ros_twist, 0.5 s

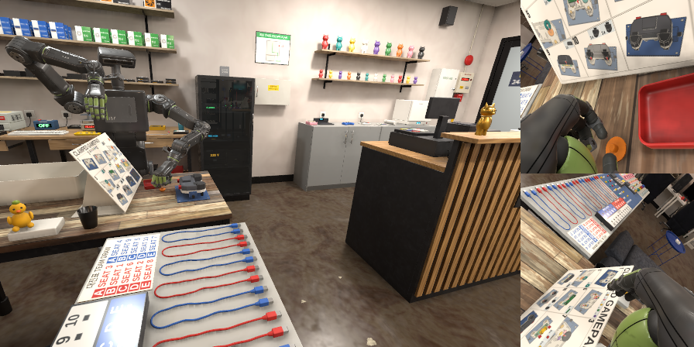R 424 -44 1106, 0 0 -100, 100 0 0, 96, tips 15 -12 123, 21 106 124, 4 106 125, -13 107 122, -28 104 102. L 513 176 760, 1 -1 -100, -52 86 -1, 9, tips 17 -30 106, 18 -64 108, 6 -43 74, -10 -42 64, -22 -40 58. Base. Camera 1747 138 1244, -86 40 -32, 41 91 4

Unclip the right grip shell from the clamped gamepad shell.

right_twist: {linear: {x: 0.000, y: 0.000, z: 0.000}, angular: {x: 0.00, y: 0.00, z: 0.00}}
right_gripper: {position: 0.096}
right_thumb: {thumb_x: 0.000, thumb_y: 0.000, thumb_z: 0.000}
right_index: {index_x: 0.000, index_y: 0.000, index_z: 0.000}
right_middle: {middle_x: 0.000, middle_y: 0.000, middle_z: 0.000}
right_ring: {ring_x: 0.000, ring_y: 0.000, ring_z: 0.000}
right_little: {little_x: 0.000, little_y: 0.000, little_z: 0.000}
left_twist: {linear: {x: 0.000, y: 0.001, z: 0.037}, angular: {x: 0.00, y: 0.00, z: 0.00}}
left_gripper: {position: 0.009}
left_thumb: {thumb_x: 0.000, thumb_y: 0.000, thumb_z: 0.000}
left_index: {index_x: 0.000, index_y: 0.000, index_z: 0.000}
left_middle: {middle_x: 0.000, middle_y: 0.000, middle_z: 0.000}
left_ring: {ring_x: 0.000, ring_y: 0.002, ring_z: 0.002}
left_little: {little_x: 0.000, little_y: 0.001, little_z: 0.002}
cmd_vel: {linear: {x: 0.000, y: 0.000}, angular: {z: 0.000}}
